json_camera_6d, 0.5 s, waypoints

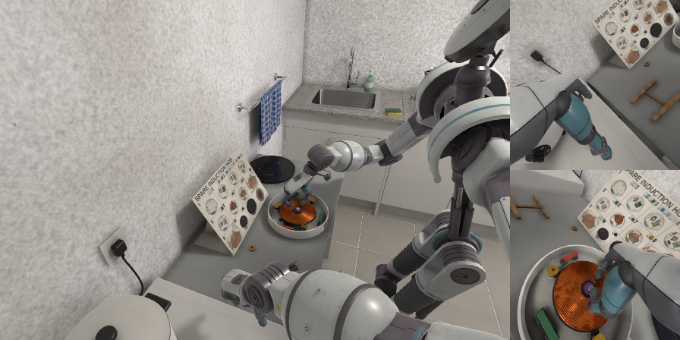R 192 160 1262, 13 83 54, -98 17 -2, 11, tips 24 36 133, 26 81 135, 8 54 93. L -35 379 778, 4 83 56, 77 33 -54, 83, tips 22 12 152, 21 -129 153, 8 -54 93. Base. Camera 1702, -4 -83 -56
{"right": {"position": [0.192, 0.160, 1.262], "rotation": [0.112, 0.529, -0.841, -0.984, 0.174, -0.022], "gripper": 0.011, "thumb": [0.024, 0.036, 0.133], "index": [0.026, 0.081, 0.135], "middle": [0.008, 0.054, 0.093]}, "left": {"position": [-0.035, 0.379, 0.778], "rotation": [0.632, -0.453, 0.628, 0.774, 0.332, -0.540], "gripper": 0.083, "thumb": [0.022, 0.012, 0.152], "index": [0.021, -0.129, 0.153], "middle": [0.008, -0.054, 0.093]}, "base": [0.000, 0.000, 0.000]}

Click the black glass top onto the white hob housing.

{"right": {"position": [0.191, 0.153, 1.271], "rotation": [0.094, 0.520, -0.849, -0.986, 0.168, -0.007], "gripper": 0.017, "thumb": [0.024, 0.031, 0.133], "index": [0.025, 0.086, 0.135], "middle": [0.008, 0.055, 0.092]}, "left": {"position": [-0.025, 0.368, 0.796], "rotation": [0.632, -0.453, 0.628, 0.774, 0.332, -0.540], "gripper": 0.074, "thumb": [0.021, 0.004, 0.153], "index": [0.022, -0.122, 0.155], "middle": [0.008, -0.054, 0.092]}, "base": [0.000, 0.000, 0.000]}
